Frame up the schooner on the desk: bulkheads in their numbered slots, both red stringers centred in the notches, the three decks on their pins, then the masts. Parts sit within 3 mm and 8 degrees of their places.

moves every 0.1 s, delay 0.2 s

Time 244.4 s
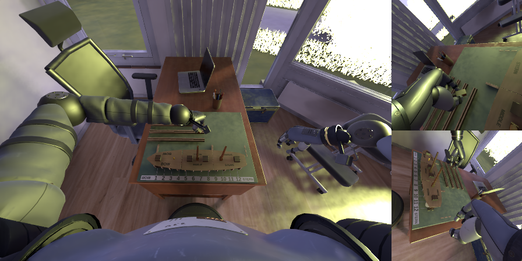C555 R592622313500600499424500565010t515529625i515564626m506543574r490540566l478539560e639555225 L501634344493600506438500422001t515464624i517441625m506455563r490457556l478459551e411563309 E500554

L482502476514518513500
L481502476515518511500
L480502476515518510500t502488496i501513495
L480502476516518509500t502493498i500508497r500499499e483500490
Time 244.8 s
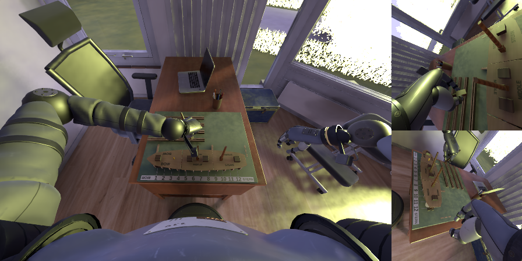C555 R592622313500600499424500565010t515529625i515564626m506543574r490540566l478539560e639555225 L492634335478593530419500442001t515464624i517441625m506455563r490457556l478459551e405560307 E500554

L480503476517518508500t502495499i500507498e481502488
L479503476517518507500e477504484
L479503476517518506500t500494498m500500501r500500501e470511476
L479503477518519504500i501506498e462519463
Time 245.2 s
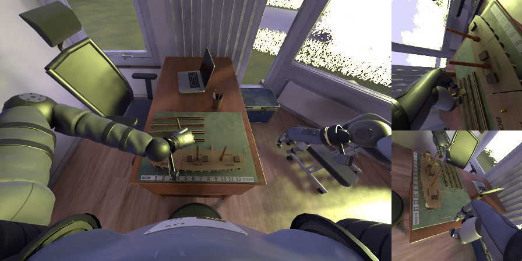C555 R592622313500600499424500565010t515529625i515564626m506543574r490540566l478539560e639555225 L483634326479579558406500466002t517465624i516441625m506455563r490457556l478459551e396562301 E500554

L479505478518518503500t500492498i501507498e458523453
L481515481516515501500t500491497i501509497e465525452
L486524485513512500500t501489496i501511496r500500499e478521463
L492525491507507501500t501488496i502512496m500500499e492515481
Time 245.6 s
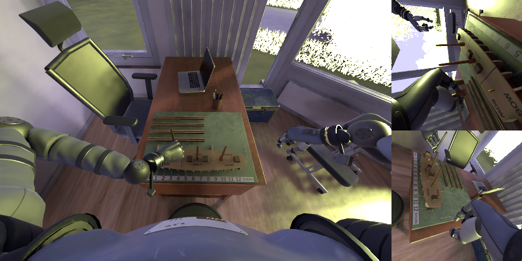C555 R592622313500600499424500565010t515529625i515564626m506543574r490540566l478539560e639555225 L474636317496558581400500494002t516465624i516441625m506455563r490457557l478459551e380572283 E500554

L498520497t501493498i501507498e501510496
L502514500t500494498i501506498e504506503
L502509500m500500501
L500506499
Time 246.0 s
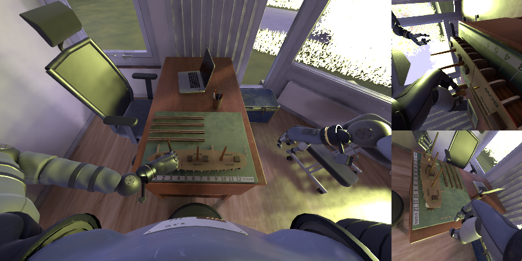C555 R592622313500600499424500565010t515529625i515564626m506543574r490540566l478539560e639555225 L472644315500553585400499501002t516465624i516441625m506455563r490457556l478459551e378577277 E500554

L499504499
L500502499
hold
hold
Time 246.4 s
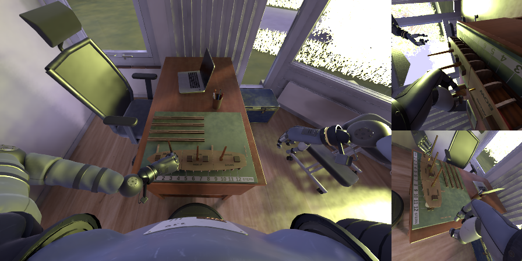C555 R592622313500600499424500565010t515529625i515564626m506543574r490540566l478539560e639555225 L472646315500553585400500500002t516465624i516440625m506455563r490457556l478459551e379578277 E500554

hold
hold
L501504499502500500500
L501507499503500499500t501495499r500501501l500500501
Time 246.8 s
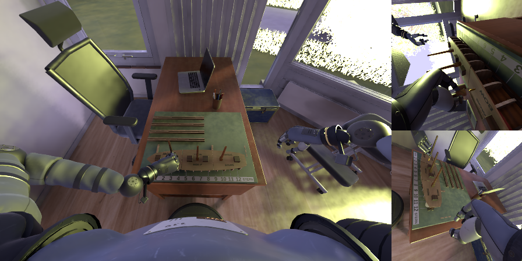C555 R592622313500600499424500565010t515529625i515564626m506543574r490540566l478539560e639555225 L472646315500553585400500500002t516465624i516440625m506455563r490457556l478459551e379578277 E500554

L501509499i501505499m500500501
L501510499t500496499r500501501
L501510499m500500502r500500501l501500501
L500509499
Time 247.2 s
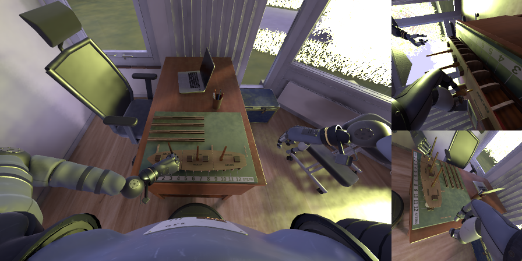C555 R592622313500600499424500565010t515529625i515564626m506543574r490540566l478539560e639555225 L473650315501551586400501500002t516466624i516440625m506455564r490458557l478459552e380581277 E500554

L500508499r500500501
L500508499i500504499m500500501l500501501
hold
Lr500500501
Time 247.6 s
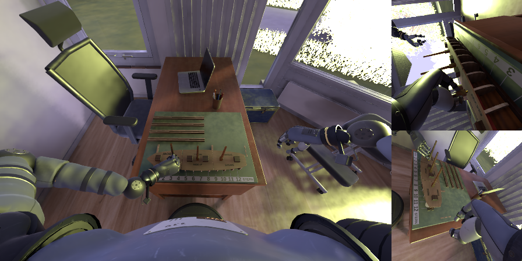C555 R592622313500600499424500565010t515529625i515564626m506543574r490540566l478539560e639555225 L473653315501551586400501500003t516466624i516440625m507456566r490458558l479459553e381583277 E500554

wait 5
L501501500
hold
hold
L501502500t500496499
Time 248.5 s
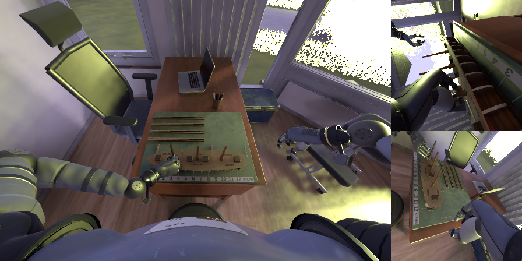C555 R592622313500600499424500565010t515529625i515564626m506543574r490540566l478539560e639555225 L473653315501551586400501500003t516466624i516441625m507456566r490458559l478460553e381583277 E500554

Lt500499500i500501500
Lt500501500i500499500
Lt500502500i500497500
Lt500503500i499496500
L500500497t500504500i499495500
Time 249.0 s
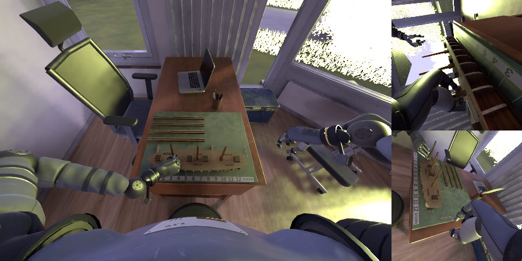C555 R592622313500600499424500565010t515529625i515564626m506543574r490540566l478539560e639555225 L473654316501551586400501500005t515467624i516440626m507456566r490458559l478460553e381584277 E500554

L500495490t500506500i499494500m500500502r500501503l500500502e500497502
L499490482497499501500i500495500m500499503r500502503l500500503e497494500
L495488481488497500500m500499504r500502504l500500503e493485500
L491489482478495500500m500500502r500501503e488478496
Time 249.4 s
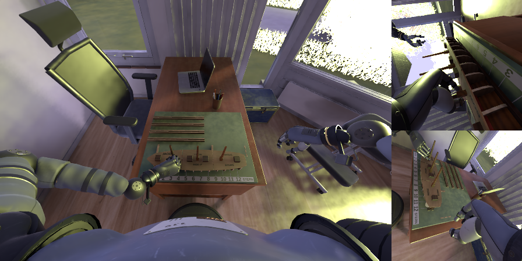C555 R592622313500600499424500565010t515529625i515564626m506543574r490540566l478539560e639555225 L473652313501551586400501500013t515473624i515434625m507456567r490459561l478460555e380582277 E500554

L490490485473494499500m500500502l500500502e488474496
L490492487472494498500m500500502r500500502
L489493490471494498500
L486493492471493498500m499500502l501501502e494467502
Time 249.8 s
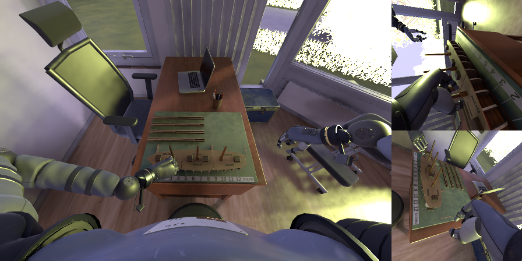C555 R592622313500600499424500565010t515529625i515564626m506543574r490540566l478539560e639555225 L468648305495579561400500492016t515474624i515431626m507455571r490460565l478460558e375572275 E500554

L481492496473490496500r500500501e490472491
L474492501475486495500m500501501e489471487
L465492509479482495500m500501501e487474480
L459491517484481495500e487482473
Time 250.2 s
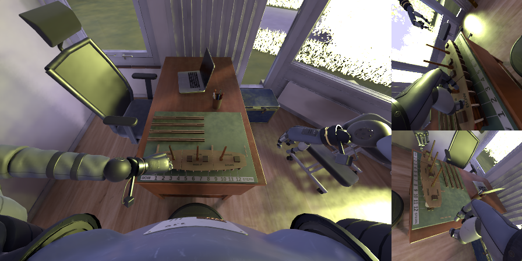C555 R592622313500600499424500565010t515529625i515564626m506543574r490540566l478539560e638555225 L461645302494596529402500480016t515475624i515431626m506455573r490460566l479461560e370559270 E500554

L460490518498490499500m500501501e487493466
L465489517512501505500e491501468
L475492511517508507500m500500501e494502476
L486495507518510507500
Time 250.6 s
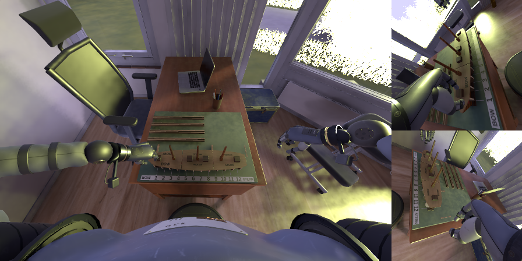C555 R592622313500600499424500565010t515529625i515564626m506543574r490540566l478539560e639555225 L445641309494598516407500462015t515475624i515431626m506457574r490460566l479461560e364555254 E500554

L493498504514508505500
L496499501508505503500
L498500500504503501500
hold
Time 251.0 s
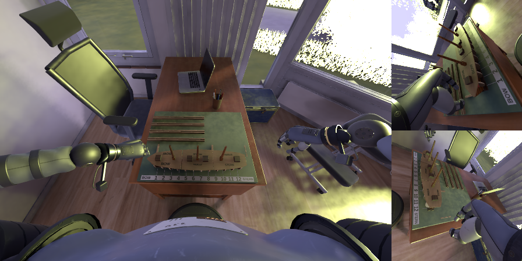C555 R592622313500600499424500565010t515529625i515564626m506543574r490540566l478539560e639555225 L438638314489592539404500474015t515475624i515431626m506456574r490460566l479461560e363555247 E500554

hold
hold
hold
hold
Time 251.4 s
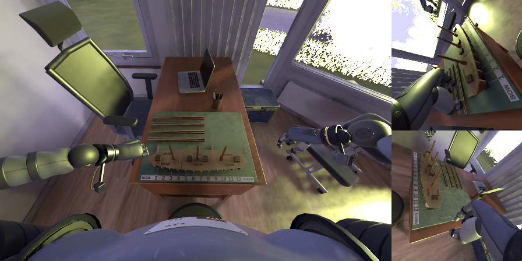C555 R592622313500600499424500565010t515529625i515564626m506543574r490540566l478539560e639555225 L438638314490591541403500476015t515475624i515431626m506456574r490460566l479461560e363555247 E500554

hold
L501501498
hold
hold
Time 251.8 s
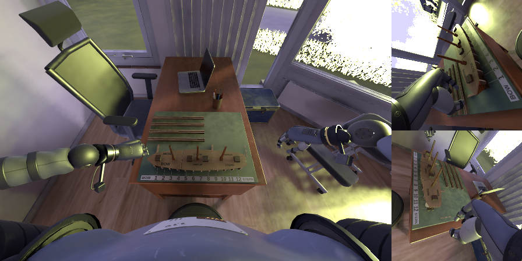C555 R592622313500600499424500565010t515529625i515564626m506543574r490540566l478539560e639555225 L438638314490591541403500475015t515475624i515431626m506456574r490460566l479461560e363555247 E500554

hold
hold
hold
hold
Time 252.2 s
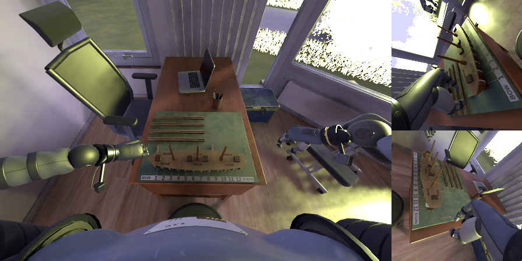C555 R592622313500600499424500565010t515529625i515564626m506543574r490540566l478539560e639555225 L438638314490591541403500476015t515475624i515431626m506456574r490460566l479461560e363555247 E500554

done
